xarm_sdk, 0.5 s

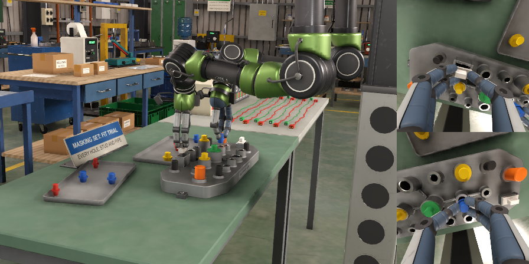R 360 -40 100, 0 -8 -100, 0 -100 8, 8, tips 0 -13 144, 12 11 146, -12 13 146. L 401 125 104, -1 4 -100, 31 -95 -4, 15, tips 0 17 145, 12 -19 146, -12 -12 145. Base. Camera -223 1313 430, 43 -88 -22, -90 -44 3
right.set_servo_cartesian([359.8, -40.2, 100.2, 175.4, -0.1, 0.1])
right.set_gripper_position(52)
right.move_thumb(0.0, -12.9, 144.2)
right.move_index(11.5, 11.1, 145.8)
right.move_middle(-11.5, 12.6, 145.6)
left.set_servo_cartesian([401.2, 124.8, 104.1, -177.7, -0.1, 17.8])
left.set_gripper_position(100)
left.move_thumb(0.0, 16.5, 144.8)
left.move_index(11.5, -18.7, 146.4)
left.move_middle(-11.5, -12.2, 145.4)
base.move(0.0, 0.0, 0.0)

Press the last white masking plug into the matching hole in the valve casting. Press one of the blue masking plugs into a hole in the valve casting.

right.set_servo_cartesian([358.0, -38.6, 96.8, 175.6, 0.0, 0.1])
right.set_gripper_position(0)
right.move_thumb(0.0, -7.3, 142.3)
right.move_index(11.5, 6.1, 143.8)
right.move_middle(-11.5, 8.3, 144.1)
left.set_servo_cartesian([400.7, 123.8, 100.5, -177.8, -0.2, 18.0])
left.set_gripper_position(0)
left.move_thumb(0.0, 9.9, 142.6)
left.move_index(11.5, -13.7, 144.8)
left.move_middle(-11.5, -9.7, 144.5)
base.move(-0.1, 0.0, 0.0)
